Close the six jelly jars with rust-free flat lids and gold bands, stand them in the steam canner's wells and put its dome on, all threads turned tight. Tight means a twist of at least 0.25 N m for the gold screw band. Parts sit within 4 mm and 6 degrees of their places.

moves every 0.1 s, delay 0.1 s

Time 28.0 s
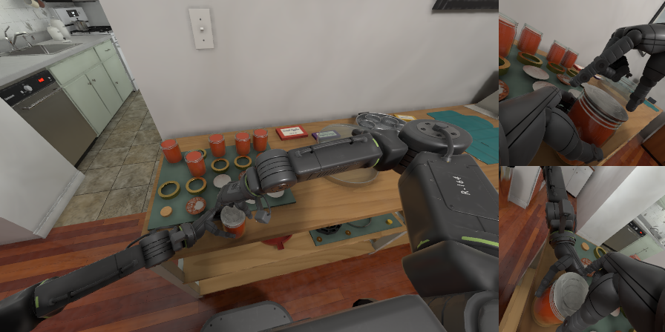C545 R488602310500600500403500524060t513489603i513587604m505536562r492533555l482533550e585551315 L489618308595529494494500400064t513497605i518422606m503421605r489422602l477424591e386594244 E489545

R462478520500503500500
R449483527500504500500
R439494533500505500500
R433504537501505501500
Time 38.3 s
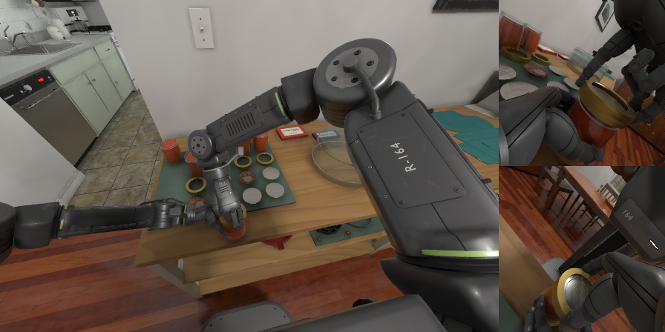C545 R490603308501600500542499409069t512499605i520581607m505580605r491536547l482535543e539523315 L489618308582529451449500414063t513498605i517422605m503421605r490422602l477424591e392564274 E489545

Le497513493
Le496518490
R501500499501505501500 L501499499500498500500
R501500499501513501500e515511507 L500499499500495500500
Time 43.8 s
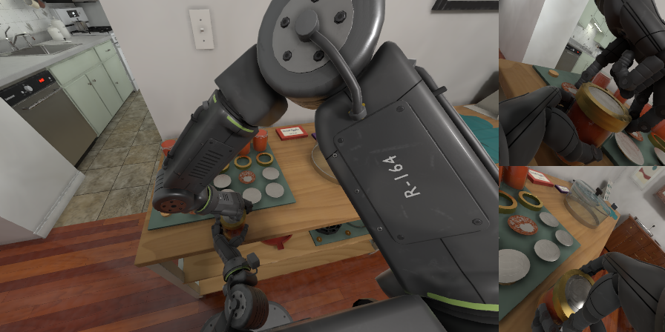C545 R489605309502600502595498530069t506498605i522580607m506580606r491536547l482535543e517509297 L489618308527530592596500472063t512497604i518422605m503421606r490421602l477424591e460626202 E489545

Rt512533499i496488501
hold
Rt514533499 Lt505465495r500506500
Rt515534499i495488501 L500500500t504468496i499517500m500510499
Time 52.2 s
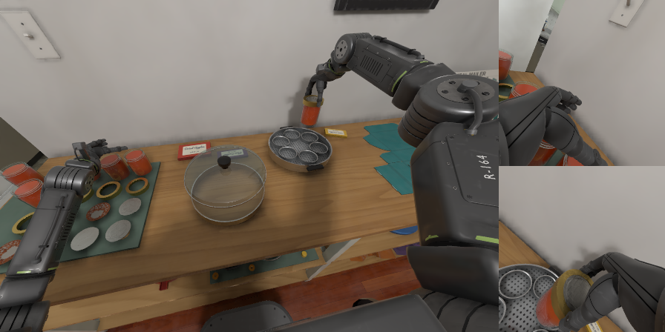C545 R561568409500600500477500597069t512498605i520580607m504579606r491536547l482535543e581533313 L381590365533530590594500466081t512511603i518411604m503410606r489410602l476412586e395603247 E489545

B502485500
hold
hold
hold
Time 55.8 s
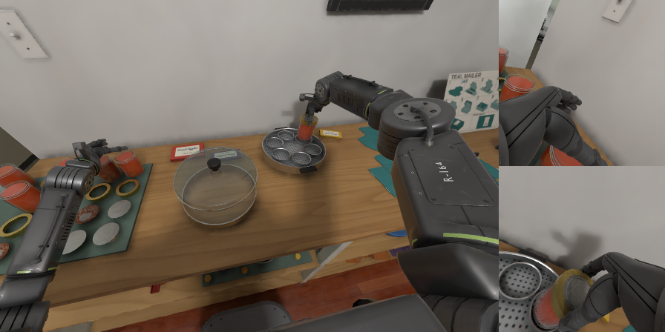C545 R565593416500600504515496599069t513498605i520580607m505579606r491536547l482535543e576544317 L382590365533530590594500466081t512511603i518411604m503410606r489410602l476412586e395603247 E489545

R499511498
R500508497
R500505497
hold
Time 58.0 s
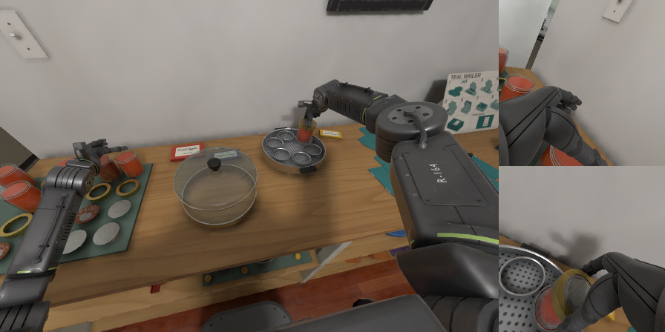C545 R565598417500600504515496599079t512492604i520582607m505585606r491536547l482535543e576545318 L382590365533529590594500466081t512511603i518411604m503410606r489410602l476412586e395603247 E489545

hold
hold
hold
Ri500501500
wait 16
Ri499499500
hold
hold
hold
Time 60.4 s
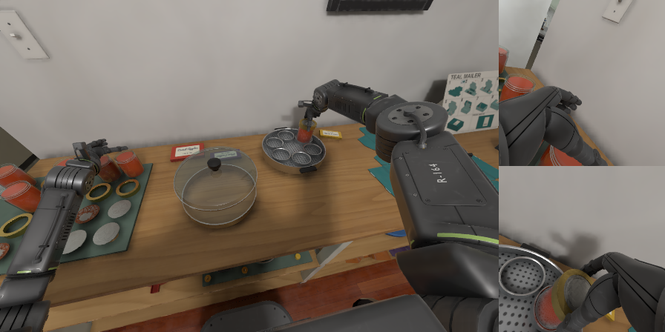C545 R565598417500600504515496599079t512492604i520582606m505585606r491536547l482535543e576545318 L382590365533529590594500466081t512511603i518411604m503410606r489410602l476412586e395603247 E489545

Ri501500500
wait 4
R500497498 L500498499
R500494498 L500495499
R500489497 L500493499
R499484497t500499500i500503500m500503500r500499502l500499502 L501492499
R499482497t500498500i500505499m500504500r500499503l500498503 L501493499
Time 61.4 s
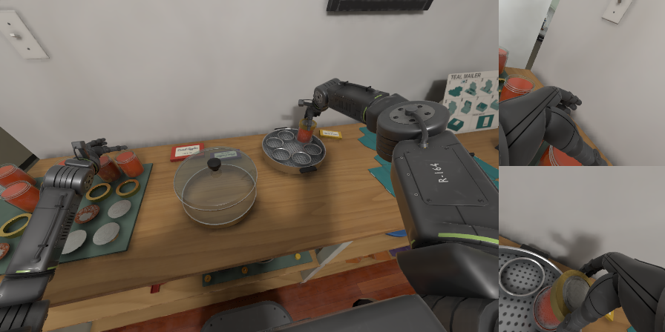C545 R565595416500600505515496599080t512492604i520582606m505585606r491536547l482535543e576544317 L382588365533529590594500466081t512511603i518411604m503410606r489410602l476412586e395603247 E489545

R500484497i500505498m500504499r500498506l501498505
R500488497i500504499r500500504l500500503
R500493498t500499500i500504499r500500502l500500503
Rt500499500r500500502
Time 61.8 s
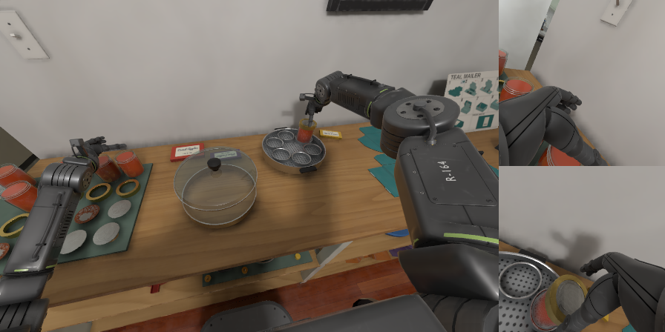C545 R565591416500600505515495599081t512490603i520586605m505589606r491534552l482533547e577542317 L382587366533529590594500466081t512511603i518411604m503410606r489410602l476412586e394603248 E489545

hold
Rl501500501
Rr500500502
hold
Rl500500501
hold
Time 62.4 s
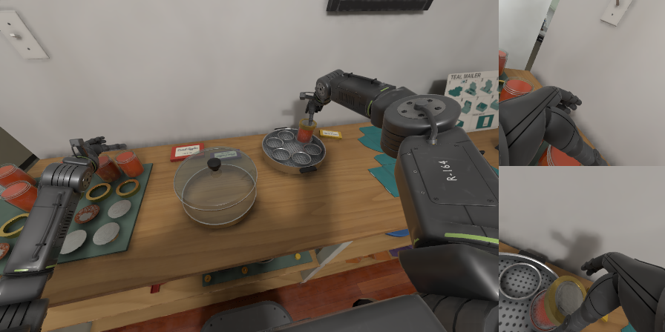C545 R565590416500600504515496599081t512490603i520589604m505589605r492534555l482533550e577542317 L382587366533529590594500466081t512511603i518411604m503410606r489410602l476412586e394603248 E489545

R501499499
hold
hold
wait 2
B499505500
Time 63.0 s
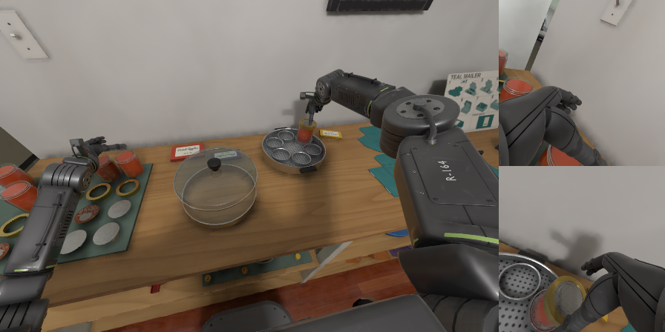C545 R565590416500600504515496599081t512490603i520589604m505589605r492534555l482533550e576542317 L382587366533529590594500466081t512511603i518411604m503410606r489410602l476412586e394603248 E489545

B498513500
L498500498 B497522500
B495531500
B494540499
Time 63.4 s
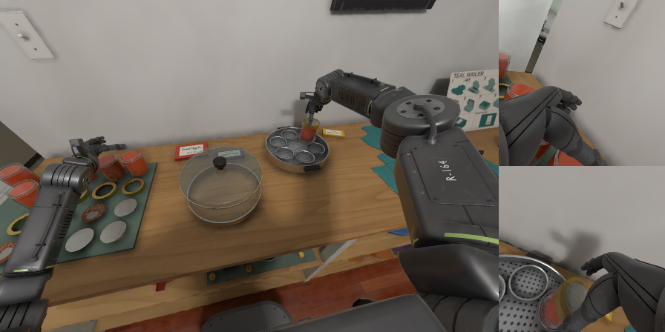C545 R565591416500600504515496599081t512490603i520589604m505589605r492534555l482533550e576542316 L381587365533530590594500466081t512511603i518411604m503410606r489410602l476412586e394603247 E489545

B493547499
B492553499
B491558499
B490562499
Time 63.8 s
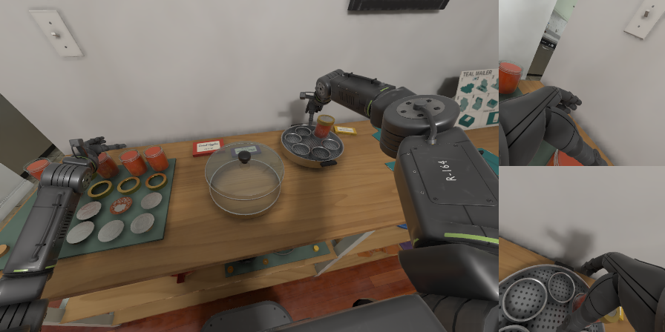C545 R565590416500600504515496599081t512490603i520589604m505589605r492534555l482533550e576542317 L382587365533530590594500466081t512511603i518411604m503410606r489410602l476412586e394603247 E489545

B490566499
B490568499
B490568499
B490567500
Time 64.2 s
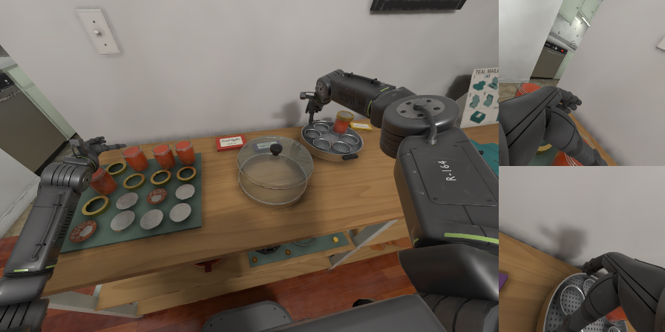C545 R565590416500600504515496599081t512490603i520589604m505589605r492534555l482533550e577542317 L382587366533529590594500466081t512511603i518411604m503410606r489410602l476412586e395603248 E489545

B490565500
B490561499
B491556499
B492551499
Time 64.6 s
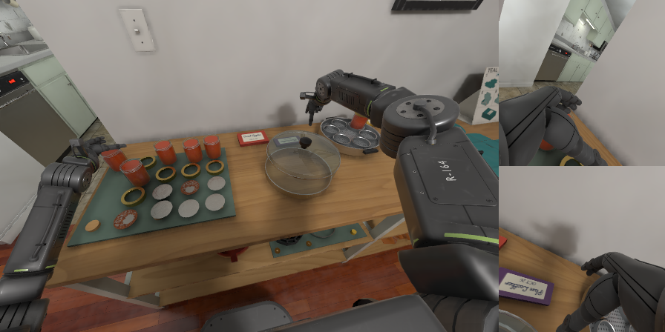C545 R565590416500600505515495599081t512490603i520589604m505589605r492534555l482533550e577542317 L382587366533529590594500466081t512511603i518411604m503410606r489410602l476412586e395603248 E489545

B493545499
B495537500
B496528500
B497519500
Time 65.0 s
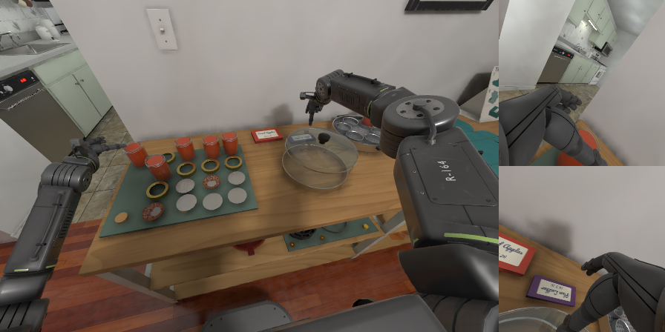C545 R565590416500600505515495599081t512490603i520589604m505589605r492534555l482533550e577542317 L382588366533529590594500466081t512511603i518411604m503410606r489410602l476412586e396603248 E489545

B498510500
hold
hold
hold
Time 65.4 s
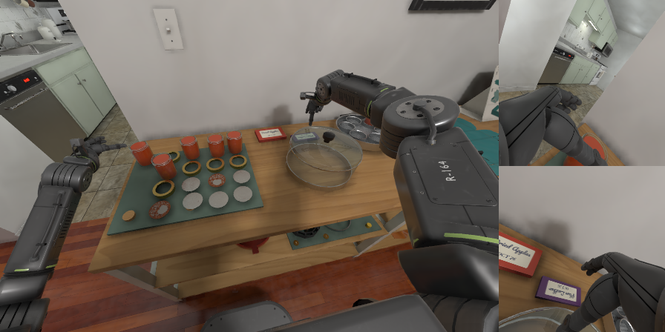C545 R565590416500600504515496599081t512490603i520589604m505589605r492534555l482533550e576542317 L382587366533529590594500466081t512511603i518411604m503410606r489410602l476412586e394603248 E489545

hold
hold
R496498493500499500500 L499504499
R491497486500497500500 L499510499
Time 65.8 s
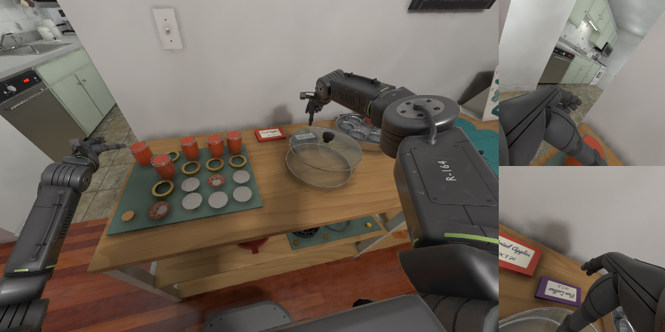C545 R565590416500600504514496599081t512490603i520589604m505589605r492534555l482533550e577542317 L382588366533529590594500466081t512511603i518411604m503410606r489410602l476412586e395603248 E489545

R482495473500494500500 L498521500
R472493461500491500500 L497531500500501500500
R463492449499487500500 L497538500
R456493441498484501500 L497540499
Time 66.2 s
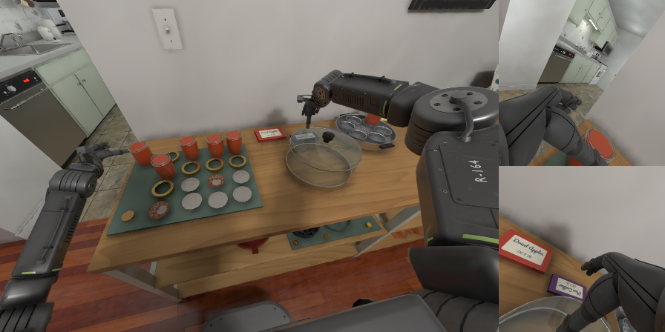C545 R556589405500600505505495600081t512490603i520589604m505589605r492534555l482533550e587535311 L381597366534530589594500465081t512511603i518411604m503410606r489410602l476412586e396605246 E489545

R452494436498481500500 L498533499
R451495434498479500500 L499524499500500500500
R450495434498478500500 L500513499
R450496433497478500500
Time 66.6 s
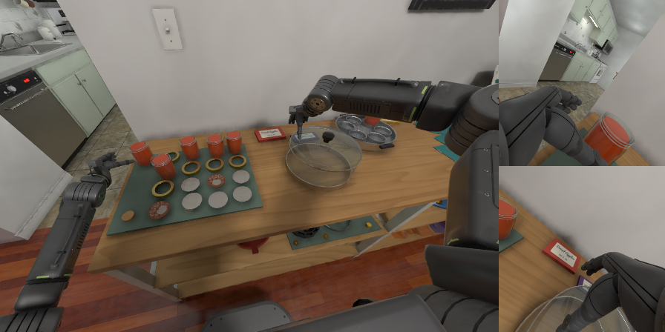C545 R538587380500600504479496598081t512490603i520589604m505589605r492534555l482533550e596532304 L380607366534529589594500465081t512511603i518411604m503410606r489410602l476412586e399608245 E489545

R450497434497478500500
R450499434497478500500
R450501434498479500500
R451502435498480500500e493493503
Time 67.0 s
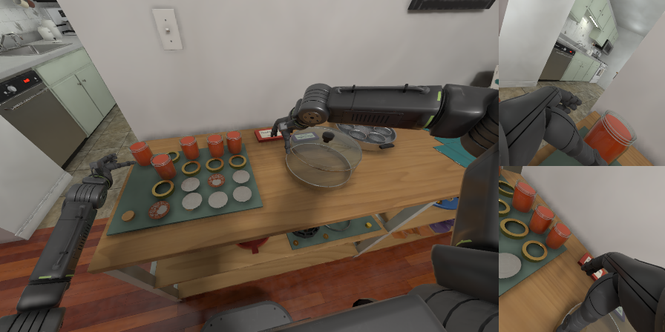C545 R521587358500600502455498589081t512490603i520589604m505589605r492534555l482533550e598531302 L380607366534529589594500465081t512511603i518411604m503410606r489410602l476412586e399609245 E489545

R456504440498483500500e488492506
R462506448498486500500e485492508
R471506461499490500500
R480506473499493500500
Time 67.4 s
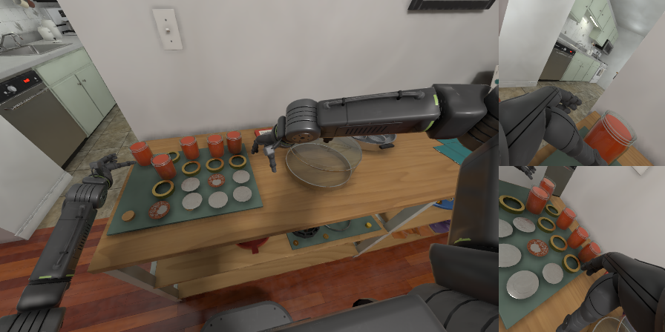C545 R509588342500600501443499582081t512490603i520589604m505589605r492534555l482533550e595528304 L380607366534529589594500465081t512511603i518411604m503410606r489410602l476412586e400609246 E489545

R490503485
R496502493
hold
hold
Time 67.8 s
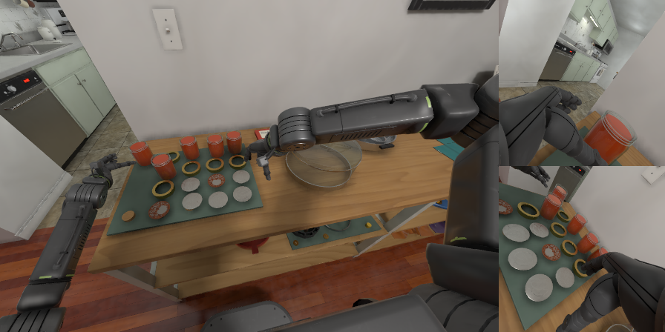C545 R506590339500600500440500580081t512490603i520589604m505589605r492534555l482533550e593528305 L380607366534529589594500465081t512511603i518411604m503410606r489410602l476412586e400609246 E489545

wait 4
R501499500
hold
hold
hold
L502501504
L504504510
L508508519
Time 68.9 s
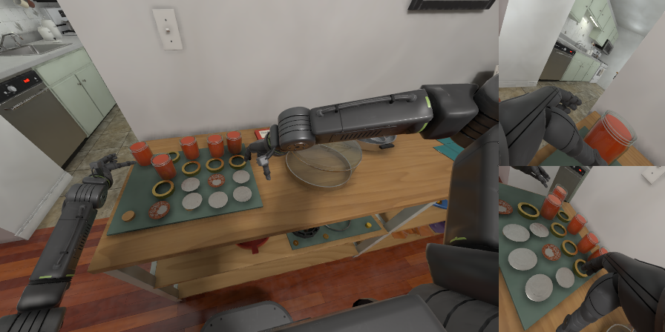C545 R506589339500600500440500580081t512490603i520589604m505589605r492534555l482533550e593528305 L380608367534530589594500465081t512511603i518411604m503410606r489410602l476412586e400609247 E489545

L511512527
L514515532
L515516533
L512512527500500500500
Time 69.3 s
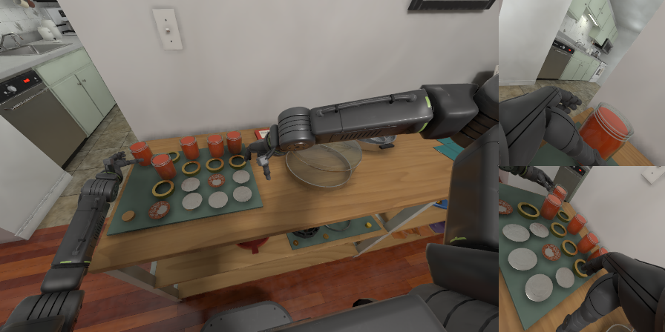C545 R506589339500600500440500580081t512490603i520589604m505589605r492534555l482533550e593528305 L384612376534529589593500464081t512511603i518411604m503410606r489410602l476412586e407609257 E489545

L509509519
hold
L502501503
L501499500
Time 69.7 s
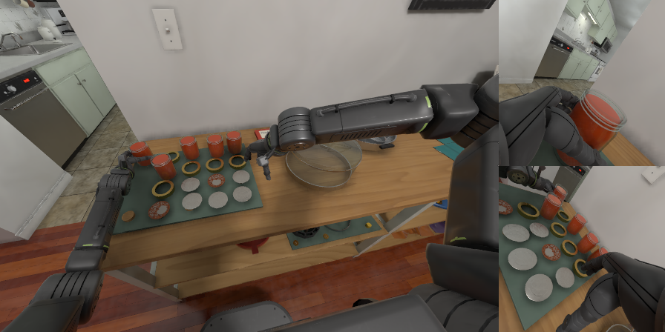C545 R506589339500600500440500580081t512490603i520589604m505589605r492534555l482533550e593528305 L386616383534529589593500464081t512511603i518411604m503410606r489410602l476412586e410608262 E489545

hold
hold
Lt500495501i500510501m500505499r500505500l500503502
hold
Lt500495501l500503502
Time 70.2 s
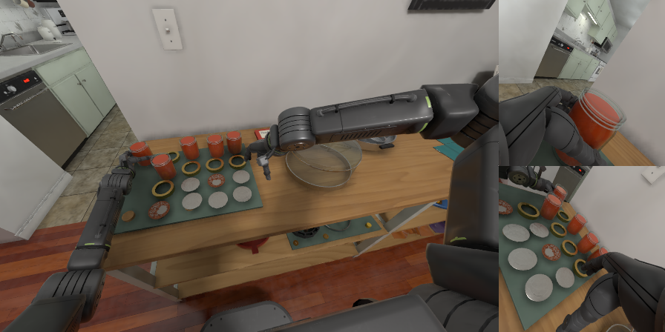C545 R506589339500600500440500580081t512490603i520589604m505589605r492534555l482533550e593528305 L386616383534529589593500464081t512508604i518416605m503413605r489413602l476413586e410608262 E489545

Lt500493500i500507500m500505500r500504500l500504502
Lt500494500i500507500m500506500r500504500l500504502
Lt500495500i500502500r500504500
Lt500497500m500506500r500504500l500502501
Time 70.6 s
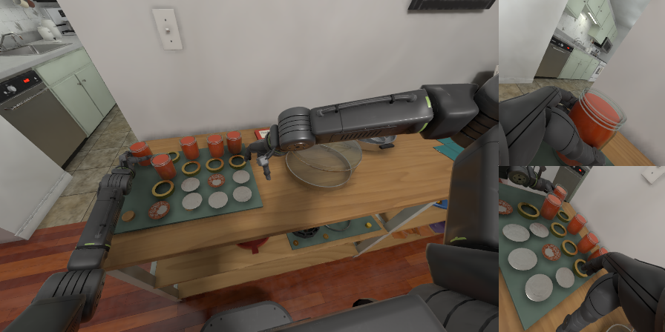C545 R506589339500600500440500580081t512490603i520589604m505589605r492534555l482533550e593528305 L386616383534529589593500464067t513501604i518423605m504420605r489418602l476418589e410608262 E489545

Lt500499500m500505500r500504500l500502501
Lm500505500r500505500l501503501
Lt500491501i500507501m500502500r500508500l501507502
Lt501476500i500514501m500505500l500507502
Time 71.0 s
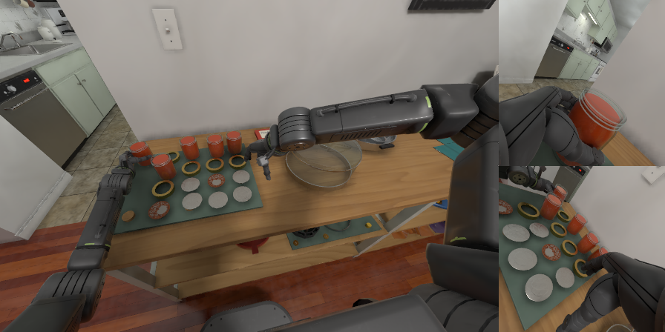C545 R506589339500600500440500580081t512490603i520589604m505589605r492534555l482533550e593528305 L386616383534529589593500464066t513501604i518423605m504423605r489423602l477422591e410608262 E489545

Lt502463496i499520500m500508500r500504500
L501496499t502461494i499520499m500510499r500504500
L501491499e494496500
L503481498501502500500i500521498r501505500e489494498
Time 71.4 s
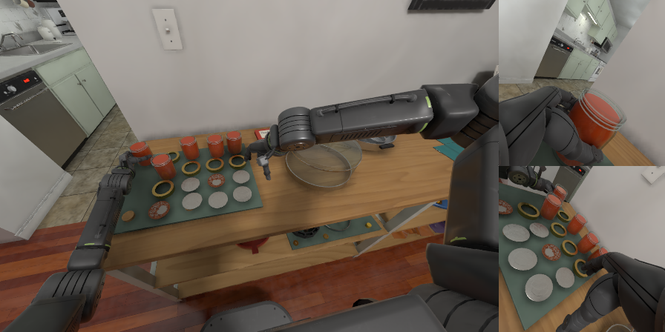C545 R506589339500600500440500580081t512490603i520589604m505589605r492534555l482533550e593528305 L387614383534530589593500464063t511498605i517423605m503423605r489422602l476427592e410608262 E489545

L506467495501504500500e483490495
L512455490500506500500t504463494
L519445485500508500500
L529443480500510500500
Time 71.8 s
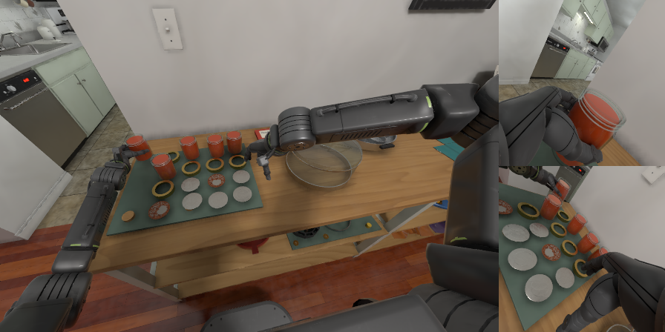C545 R507589339500600500440500580081t512490603i520589604m505589605r492534555l482533550e593528305 L390602380539529587591500459063t511498605i518424605m503423605r489422602l476427592e403605259 E489545

L538447474500512500500
L546455469500514500500e479491482
L552463465501515500500e482494481
L556472463501515500500e486497480
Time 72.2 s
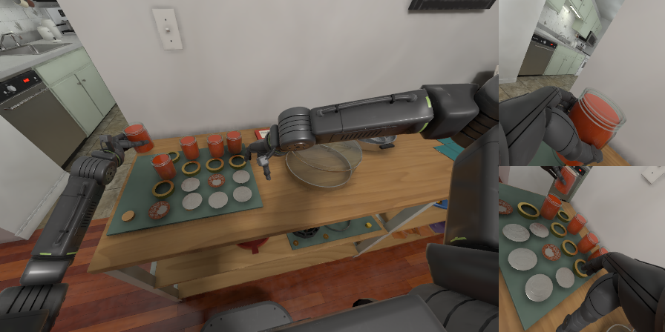C545 R507589339500600500440500580081t512490603i520589604m505589605r492534555l482533550e593528305 L407585369553529580584500445063t512498605i518424605m503423605r489422602l476427592e397602253 E489545

L559480461500516500500
L560487460500516500500
L561492459500517500500
L562497459500517500500
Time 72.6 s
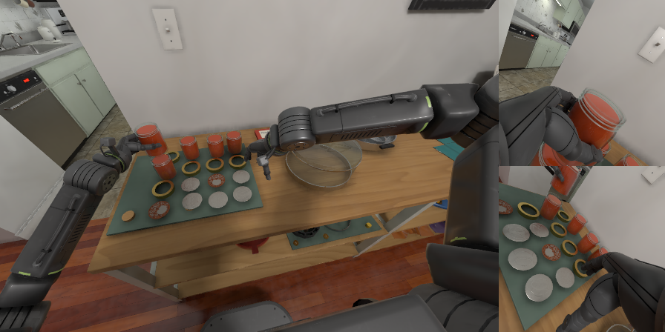C545 R506589339500600500440500580081t512490603i520589604m505589605r492534555l482533550e593528305 L425581358564529571574500433063t512498605i518424605m503423605r489422602l476427592e394603246 E489545

L562501459500518500500
L562505459500518500500e500506486
L561508459500517499500e502507487
L561512460500517499500t505463494r500506500e505509489
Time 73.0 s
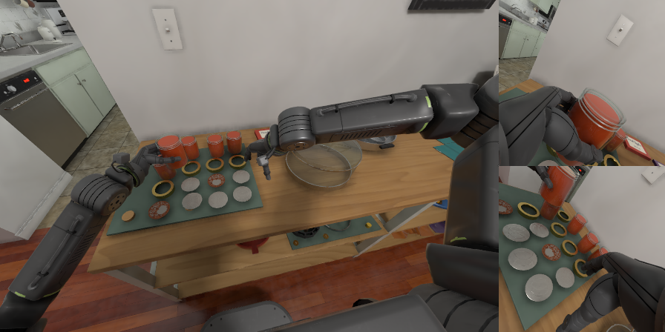C545 R506589339500600500440500580081t512490603i520589604m505589605r492534555l482533550e593528305 L447583344577529557559500419063t512498605i518424605m503423605r489422602l476427592e395605241 E489545

L560515460500517500500e509512490
R497499500500499500500 L560518461500516500500e512514490
R491499501500498500500 L559521461501516500500e515516490
R478501503500496500500 L558525462501515500500e517517488
